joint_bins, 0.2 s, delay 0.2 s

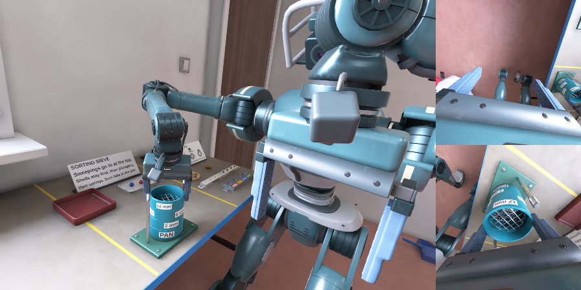R joints 99 54 -102 121 -84 97 16, 349 -242 123, -16 -19 -97, 77 -64 -1, 91. L joints 116 36 -96 94 -68 98 -121, 457 151 291, 0 0 -100, 0 -100 0, 110. Torso joints 310. Base. Camera 685 210 439, -72 -63 -28, -67 73 10

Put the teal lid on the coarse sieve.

133 128 132 128 135 134 127 244 128 128 128 128 128 128 128 255 128 128 128 128
